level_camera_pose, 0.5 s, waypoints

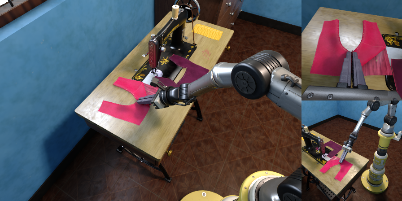R -50 682 491, -69 64 34, 44 0 90, 3. Camera 1464, -1 81 58, 100 1 0
R488671373431564534544500590003

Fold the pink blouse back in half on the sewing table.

R488651372433566533544500590005
